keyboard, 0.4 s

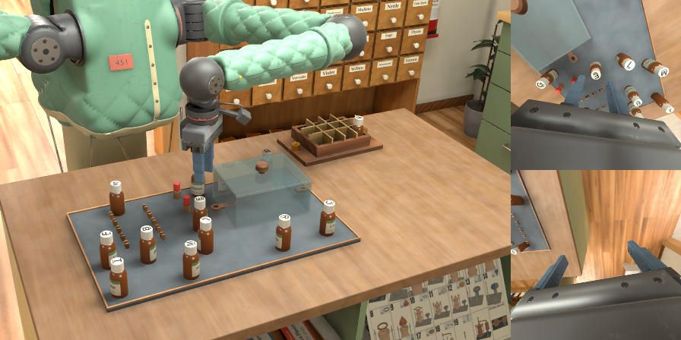R -578 577 1053, 0 100 0, -83 0 -56, 110. L -85 704 1215, 2 100 -2, -30 -1 -95, 40. Base. Camera 861, 2 50 87, 100 -4 0

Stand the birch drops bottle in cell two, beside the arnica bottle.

L> a63 f9 s68 j1
